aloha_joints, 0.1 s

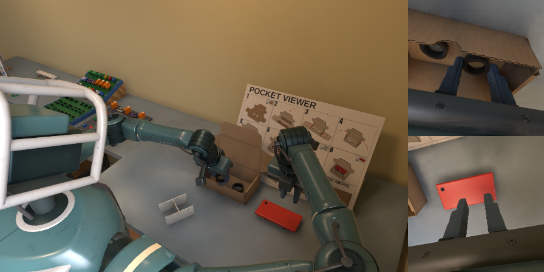R joints 110 57 -100 100 -83 89 -140, 488 -293 110, 14 0 -99, 3 -100 0, 25. L joints 87 7 -87 86 -116 88 -99, 516 -46 35, 39 0 -92, -2 100 -1, 37. Torso joints 253. Base. Camera -78 -476 744, 62 51 -60, 59 -80 -7
[1.523, 0.115, -1.518, 1.507, -2.020, 1.541, -1.733, 0.34, 1.921, 0.997, -1.753, 1.738, -1.457, 1.550, -2.441, 0.22, 0.253, 0.000, 0.000, 0.000]

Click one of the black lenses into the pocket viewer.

[1.503, 0.116, -1.535, 1.506, -2.039, 1.522, -1.725, 0.27, 1.921, 0.997, -1.753, 1.739, -1.457, 1.549, -2.441, 0.22, 0.253, 0.000, 0.000, 0.000]
